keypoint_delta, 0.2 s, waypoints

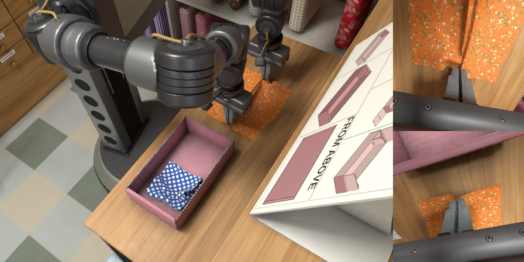R 31 850 618, 0 100 0, -80 0 60, 3. L 150 852 778, 1 100 0, -80 1 60, 2. Base. Camera 887, -6 83 56, 100 8 0

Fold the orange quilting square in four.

R502487499496500503503500497 L501487500504499496497500502 B500500500
